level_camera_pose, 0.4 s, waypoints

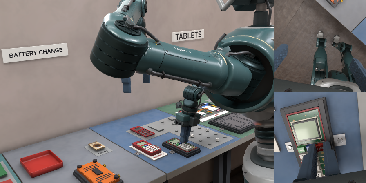R 183 541 1188, -17 98 -4, 78 16 60, 13. L -8 190 809, 1 100 0, 45 0 89, 110. Base. Camera 1401, -1 26 97, 100 4 0
R546635547483598496578516560013 L498548452501600500545500589110 B500500500

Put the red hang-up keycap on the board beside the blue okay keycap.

R546636547483598496579516560028
